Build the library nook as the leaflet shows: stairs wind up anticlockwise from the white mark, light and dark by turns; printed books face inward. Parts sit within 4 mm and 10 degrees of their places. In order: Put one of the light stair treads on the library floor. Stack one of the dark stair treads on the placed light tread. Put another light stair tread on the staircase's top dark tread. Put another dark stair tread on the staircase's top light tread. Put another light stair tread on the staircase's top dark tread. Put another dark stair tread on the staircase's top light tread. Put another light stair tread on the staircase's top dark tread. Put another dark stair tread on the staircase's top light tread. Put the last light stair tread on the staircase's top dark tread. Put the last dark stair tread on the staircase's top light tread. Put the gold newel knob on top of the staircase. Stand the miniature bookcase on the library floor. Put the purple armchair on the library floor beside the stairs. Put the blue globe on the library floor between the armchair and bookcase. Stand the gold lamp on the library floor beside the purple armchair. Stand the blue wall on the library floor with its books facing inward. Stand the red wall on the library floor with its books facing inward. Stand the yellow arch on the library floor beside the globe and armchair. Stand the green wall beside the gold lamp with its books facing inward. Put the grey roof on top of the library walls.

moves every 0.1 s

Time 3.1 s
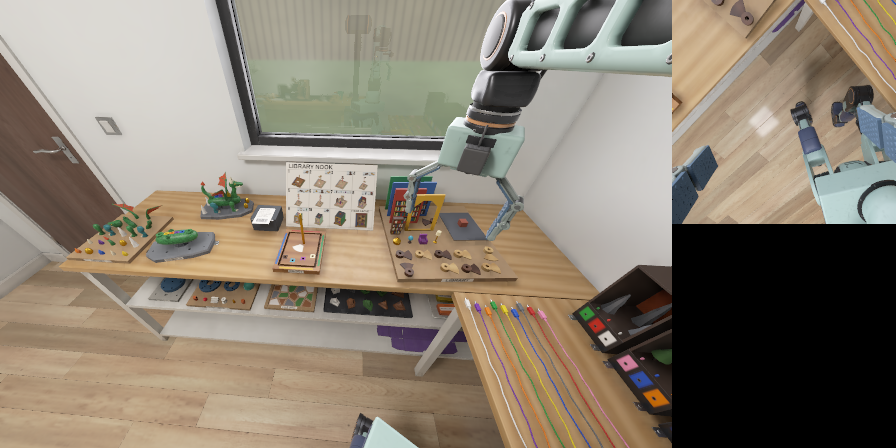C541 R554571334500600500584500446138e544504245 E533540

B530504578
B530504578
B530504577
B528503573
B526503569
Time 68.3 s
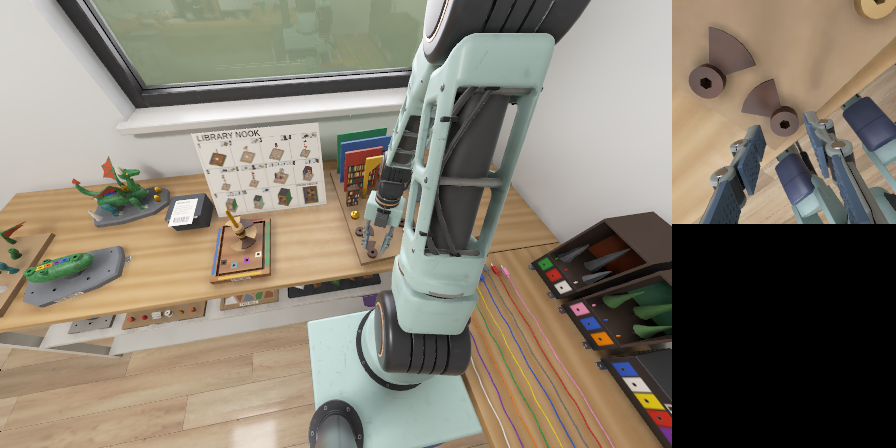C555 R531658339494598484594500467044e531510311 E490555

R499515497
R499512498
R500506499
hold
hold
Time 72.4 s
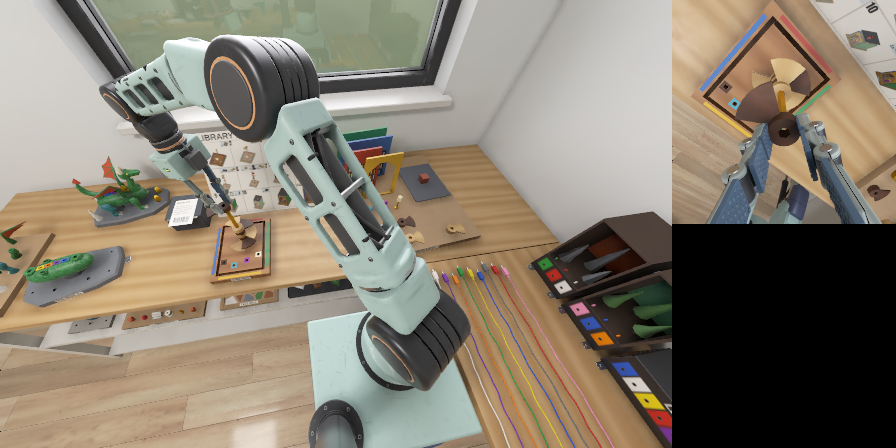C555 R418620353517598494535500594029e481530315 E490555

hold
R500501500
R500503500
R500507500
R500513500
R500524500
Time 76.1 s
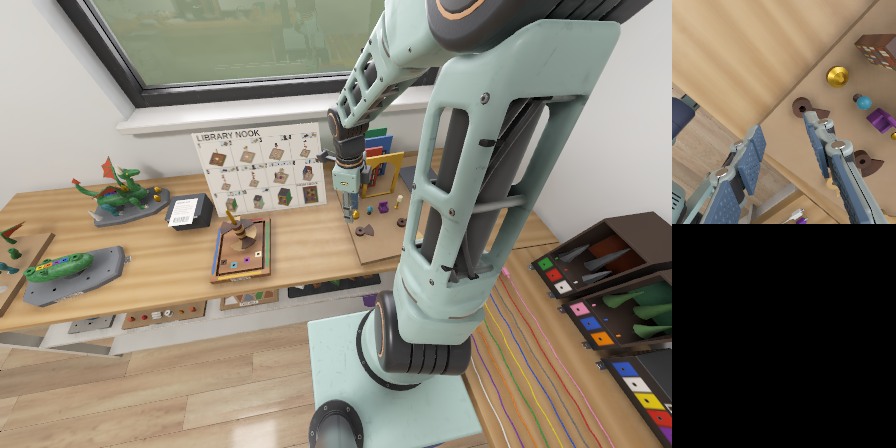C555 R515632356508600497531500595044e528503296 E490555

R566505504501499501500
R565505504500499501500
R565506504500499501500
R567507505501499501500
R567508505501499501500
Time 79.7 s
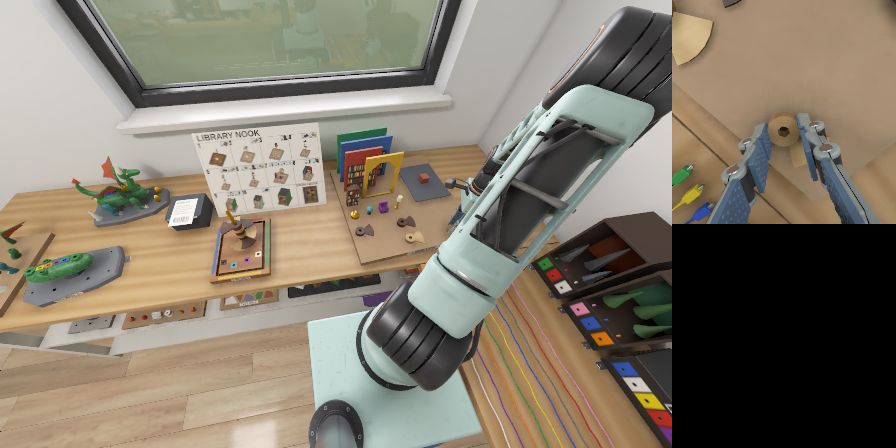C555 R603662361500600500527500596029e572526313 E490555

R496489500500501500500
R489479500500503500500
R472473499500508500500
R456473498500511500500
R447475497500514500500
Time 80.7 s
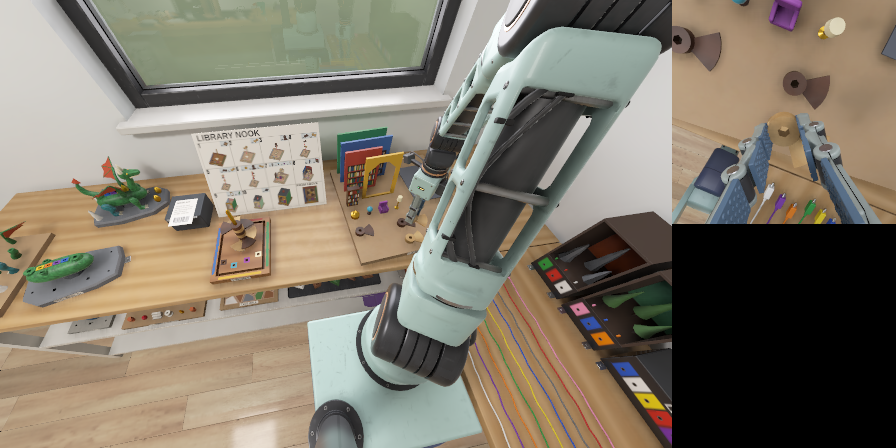C555 R559641359501600500567500574029e543507303 E490555

R446487498500520501500
R447488497499520501500
R447488497499521501500
R447488498500522500500
R447489498500522500500
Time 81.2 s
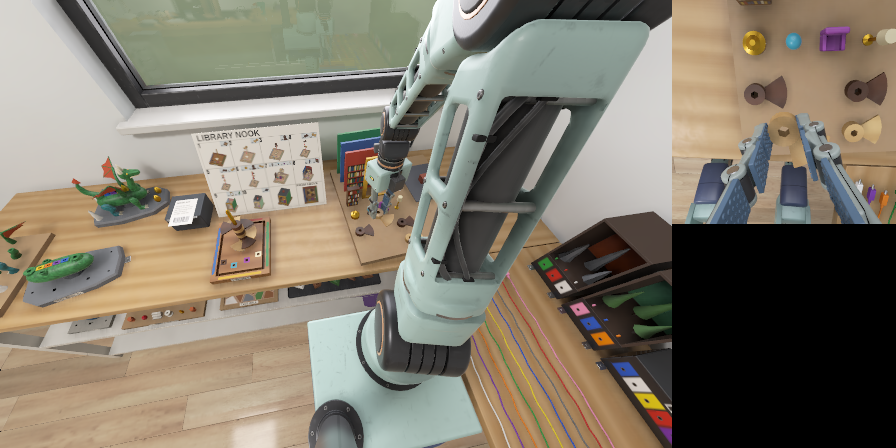C555 R530634358501600500590499543029e531503296 E490555

R447490497500522501500
R448490498500522501500
R447489498500522501500
R447490498500522501500
R447491497500522501500
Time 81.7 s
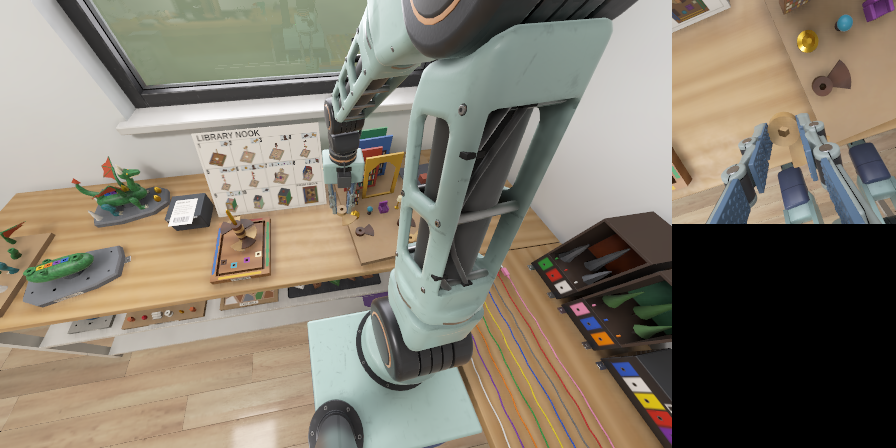C555 R501629356500600500600500503029e522502293 E490555

R447491498500522501500
R447491498500522501500
R447491498500521501500
R446491497500521501500
R444492497500521501500
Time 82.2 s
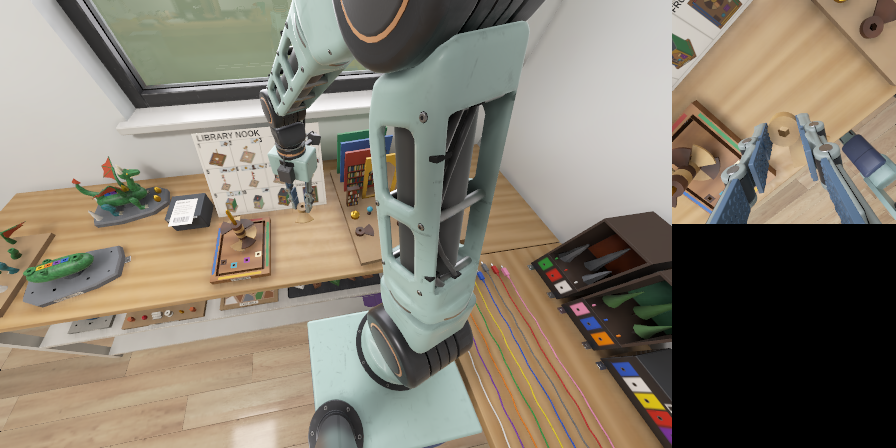C555 R472624355500600500593500464029e513504294 E490555

R444493498500520501500
R444493498500519501500
R442492498500519501500
R441493497501517500500
R441494497501516501500
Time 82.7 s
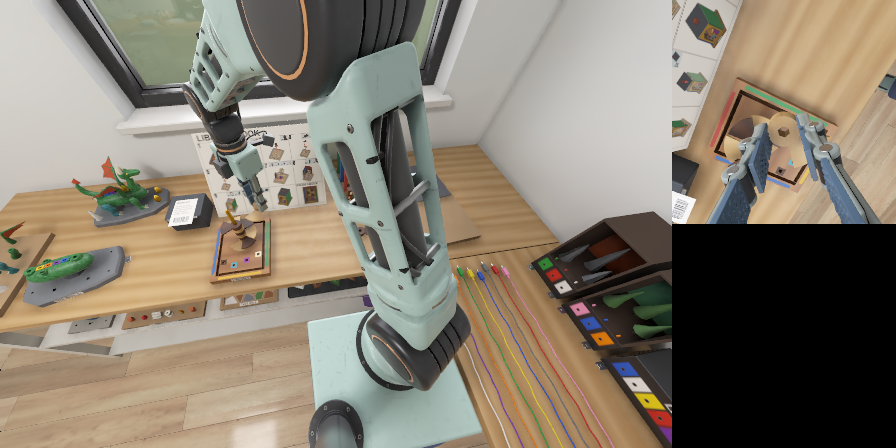C555 R440620353500600500576500435029e499509299 E490555

R443496497501514501500
R449498498500512501500
R461502499500508501500
R475504499500505501500
R489502500
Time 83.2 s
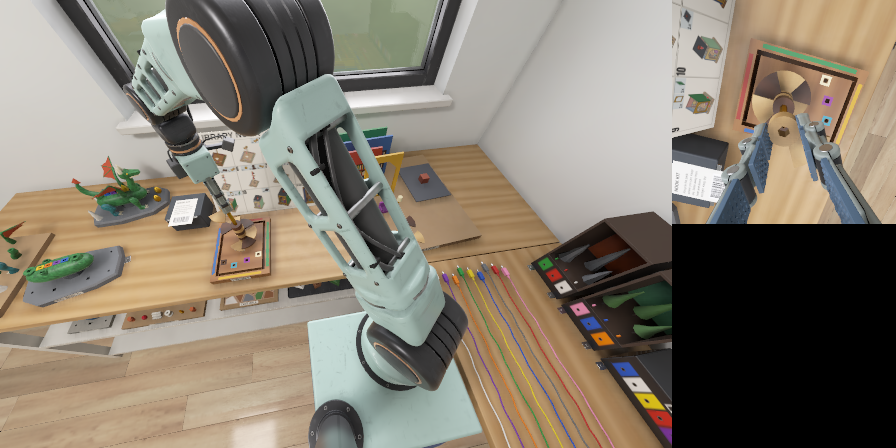C555 R419620352499600500564501423029e485518302 E490555

R497501500
hold
hold
hold
R501502500
R501506500
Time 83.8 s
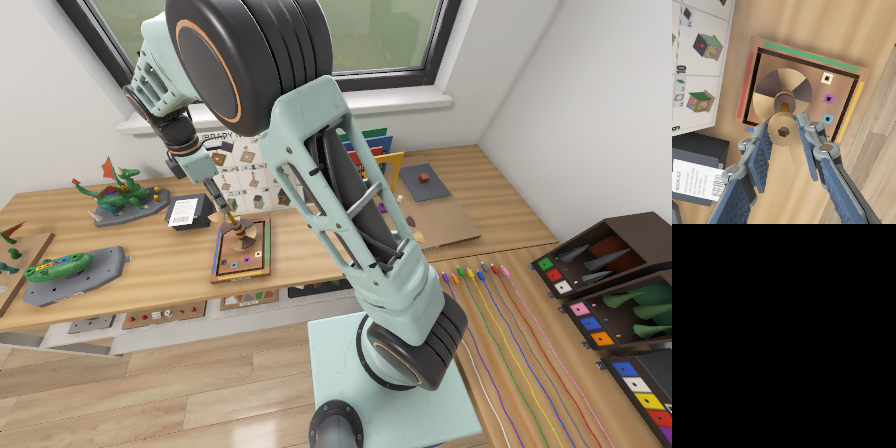C555 R419620352499600500564501423029e485518302 E490555

R501512500
R500520500
R500528500
R500531500
R500530500
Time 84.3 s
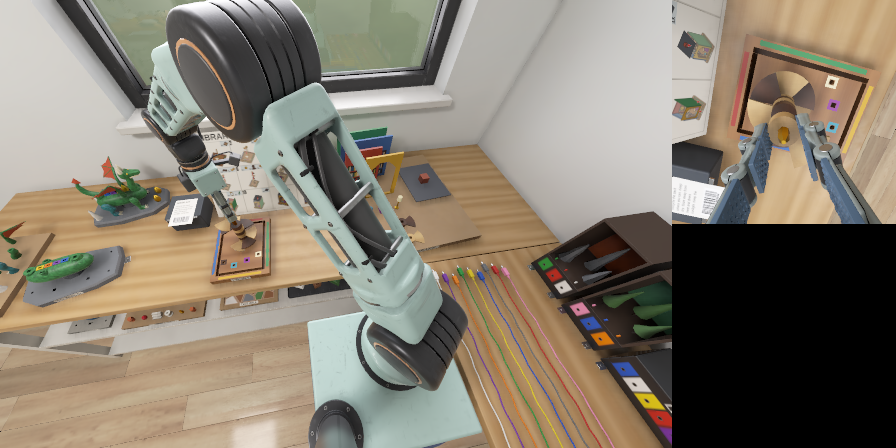C555 R419632352499600500564501423029e482521305 E490555

R500524500
R500516500
R501507500
R500502500
hold
hold
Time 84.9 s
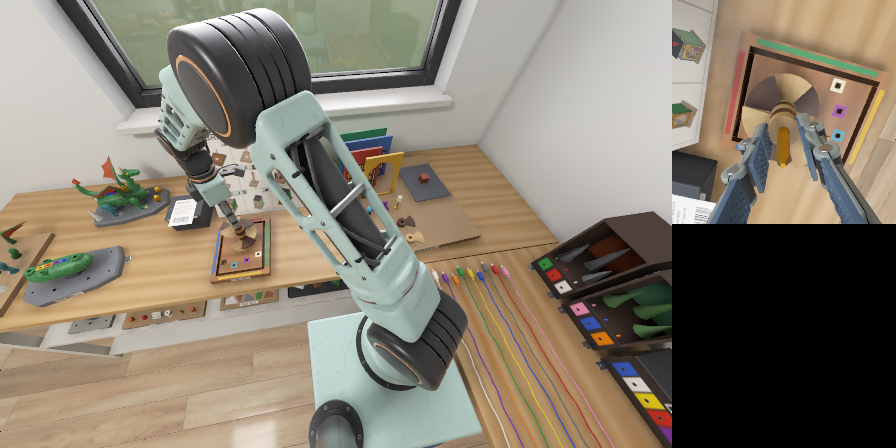C555 R419639352499600500564501423029e479524306 E490555

R500501500500500500515
hold
hold
hold
hold
hold
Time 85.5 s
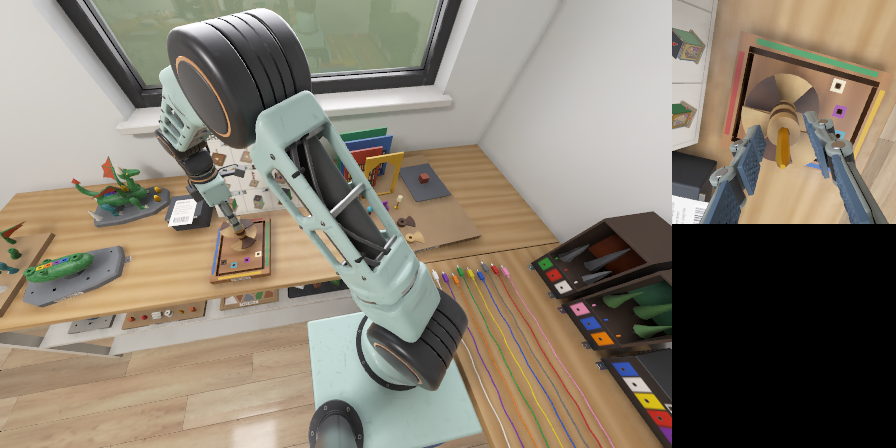C555 R419640352499600500564501423044e480524306 E490555

R500488500e506495500
R503477502
R519474507500496500500
R538480511500492500500
R551487511500488500500
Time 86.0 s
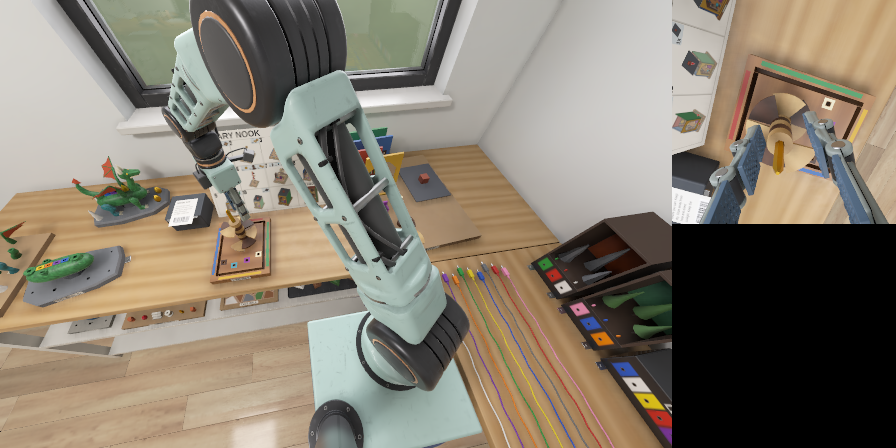C555 R430630356498600501570502428044e488518305 E490555

R556493508499485500500
R556498505499484499500
R555500504500483499500
R555502502500482499500
R554504502500481499500
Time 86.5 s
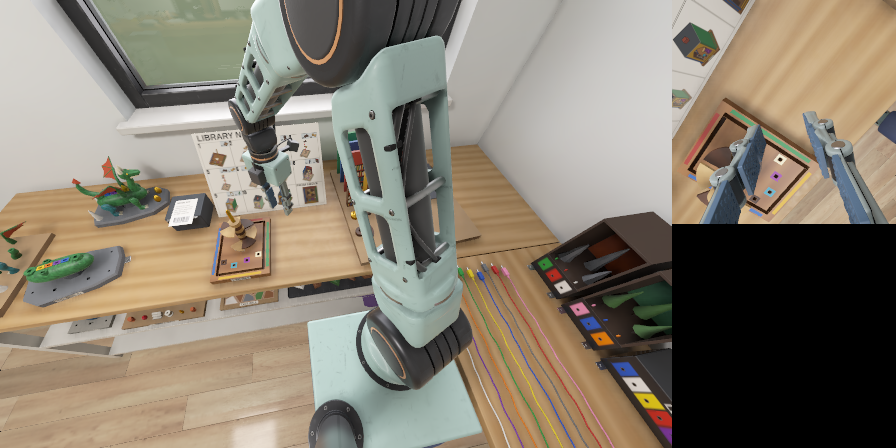C555 R461629358498600500589502454044e505509302 E490555

R552506502500481499500
R552507502499481499500
R553508501499480499500
R553510501500480499500
R553512501500481499500
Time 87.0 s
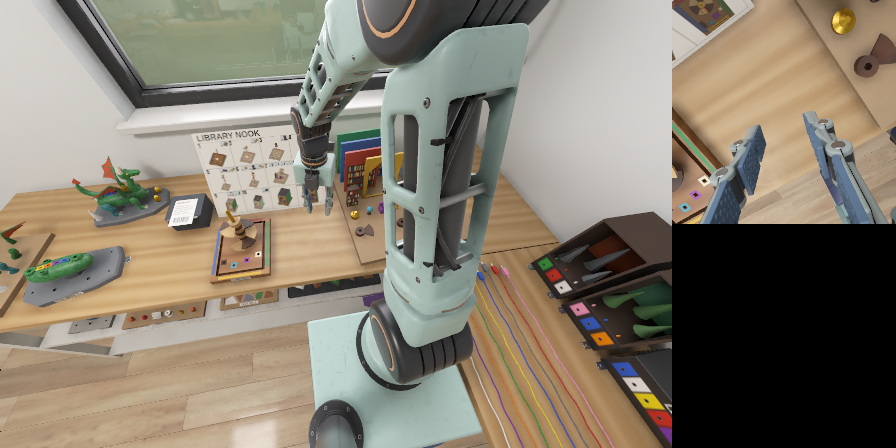C555 R489634359499600500599501489044e517505300 E490555

R553514500500482499500
R553517500500483499500
R551520500500484499500
R547525500500486499500
R539528500500488499500
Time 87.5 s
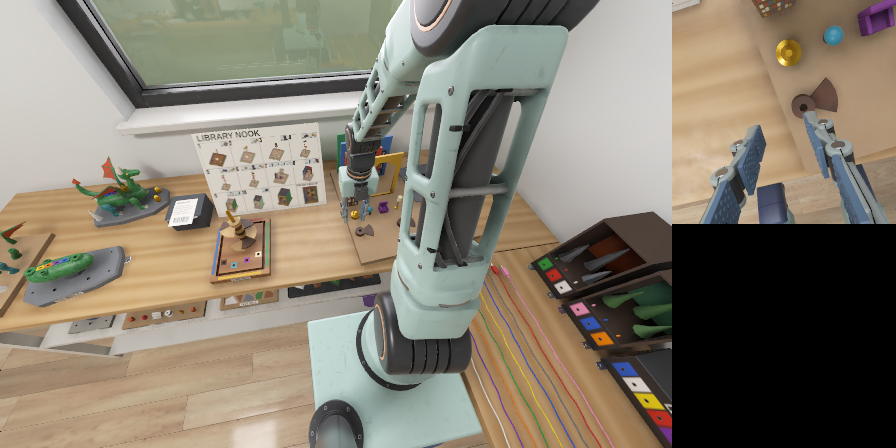C555 R516645359500600500598500518044e526506304 E490555

R524525500500492499500
R512520499500495500500
R504511499
R501503500
hold
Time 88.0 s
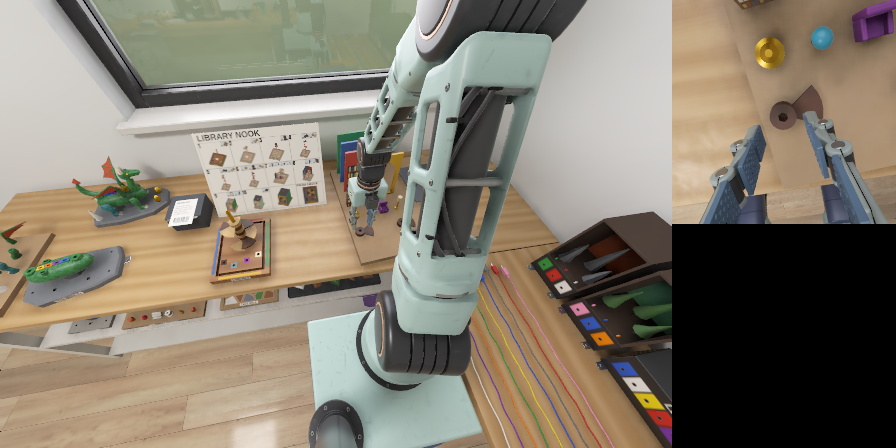C555 R521652359500600500597500525044e530510310 E490555

hold
R500507501501502499500
R499515501501504499500
R499519501
R500519500
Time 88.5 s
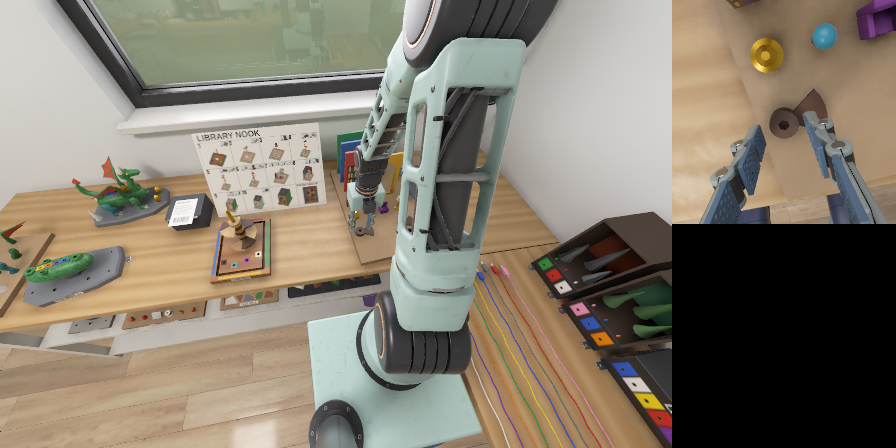C555 R521658359501600500598499521044e528512314 E490555

R500515500
R500511500
R500506500
hold
hold
R500500500500500500476
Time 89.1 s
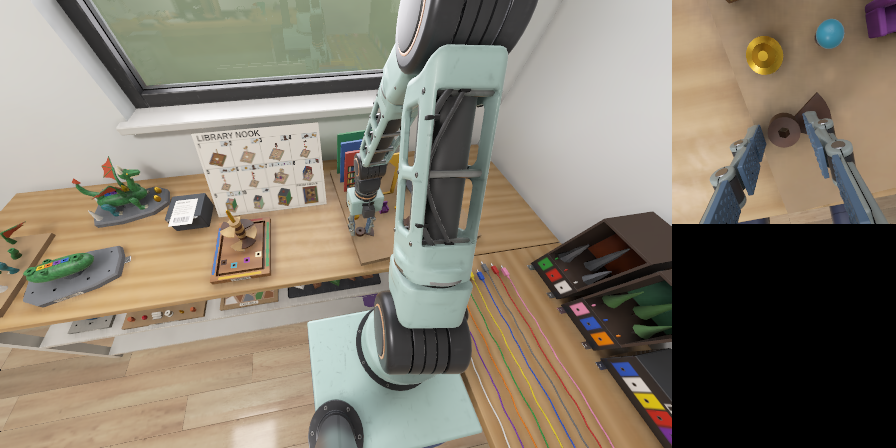C555 R521663359501600500598499521045e528515318 E490555

hold
hold
hold
hold
hold
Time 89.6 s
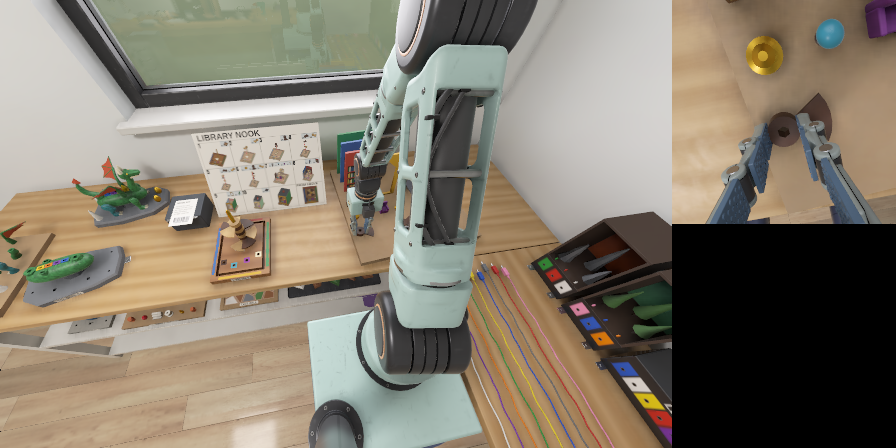C555 R521663359501600500598499521029e528515318 E490555

hold
hold
R498489500500501500500
R493478500500503500500
R480468498500506500500
R466463498499509500500
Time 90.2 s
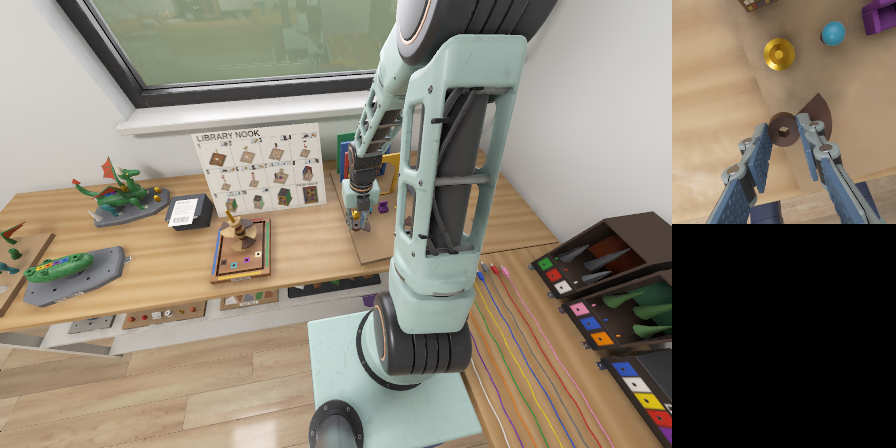C555 R515652359501600501599499515029e526511311 E490555

R457463497499512500500
R453467497500514500500
R450471497500516500500
R450473497499517501500
R450475497499517501500
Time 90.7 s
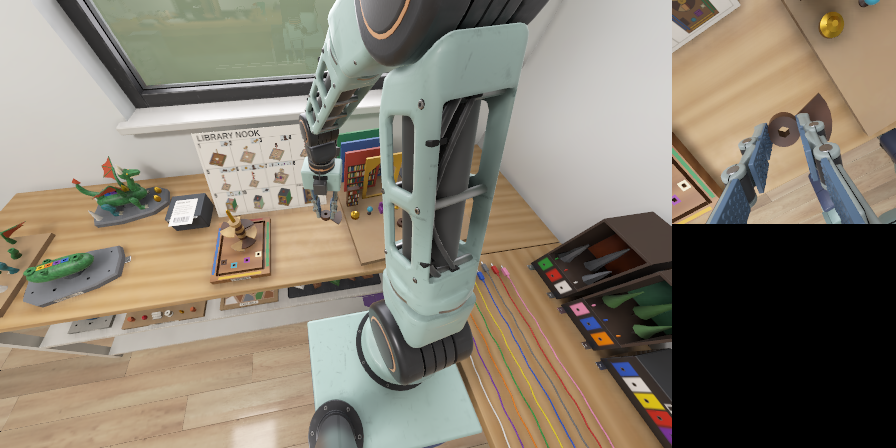C555 R489635357501600500599499486029e516505299 E490555

R450476497500517501500
R449477497500518500500
R449479497500518500500
R448481497500518501500
R448482497500518501500
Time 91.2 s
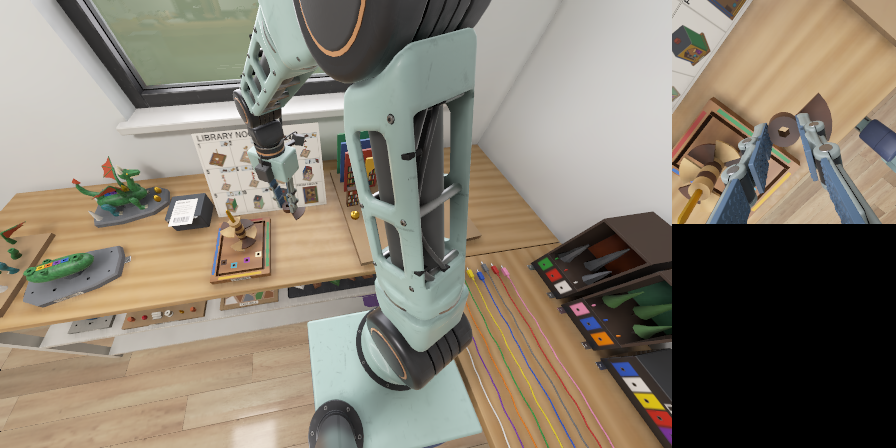C555 R461623355501600499589499455029e508506297 E490555

R448482497500518500500
R446484497500517500500e479510507
R443487496500516501500
R444490497500515501500
R446496497501513501500
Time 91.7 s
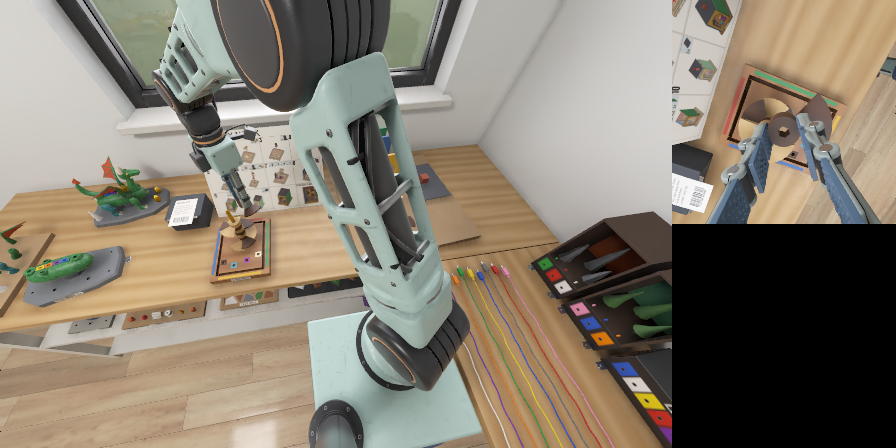C555 R431616353501600499571499430029e494512301 E490555

R452504497501510501500
R467511498500507501500
R484514499500504501500
R495510500
hold
